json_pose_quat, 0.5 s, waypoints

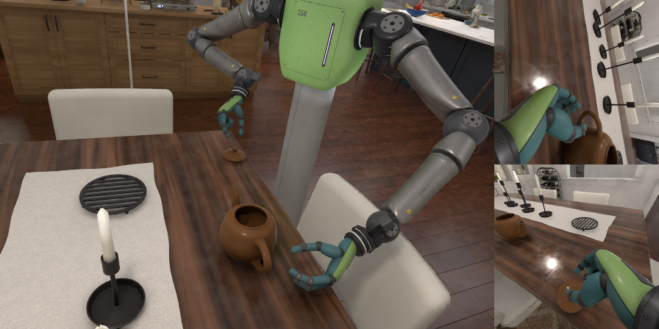R 310 -121 95, 20 56 -80, 94 -34 1, 22, tips 15 21 124, 15 72 125, 6 43 74, -10 41 66, -21 39 60. L 640 345 83, 52 -85 -8, -69 -47 56, 32, tips 15 -23 124, 21 -70 125, 4 -71 125, -13 -71 122, -28 -73 109. Camera 1132 517 640, -69 -48 -54, -62 77 12
{"right": {"position": [0.310, -0.121, 0.095], "rotation": [0.178, -0.776, -0.548, -0.257], "gripper": 0.022, "thumb": [0.015, 0.021, 0.124], "index": [0.015, 0.072, 0.125], "middle": [0.006, 0.043, 0.074], "ring": [-0.010, 0.041, 0.066], "little": [-0.021, 0.039, 0.060]}, "left": {"position": [0.640, 0.345, 0.083], "rotation": [0.490, 0.718, -0.157, 0.470], "gripper": 0.032, "thumb": [0.015, -0.023, 0.124], "index": [0.021, -0.070, 0.125], "middle": [0.004, -0.071, 0.125], "ring": [-0.013, -0.071, 0.122], "little": [-0.028, -0.073, 0.109]}}

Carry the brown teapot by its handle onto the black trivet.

{"right": {"rotation": [0.179, -0.776, -0.548, -0.257], "index": [0.015, 0.073, 0.125], "middle": [0.006, 0.043, 0.075], "little": [-0.021, 0.040, 0.060]}, "left": {"position": [0.668, 0.323, 0.061], "rotation": [0.491, 0.716, -0.152, 0.472], "thumb": [0.015, -0.024, 0.124], "middle": [0.004, -0.070, 0.125], "ring": [-0.013, -0.070, 0.122]}}
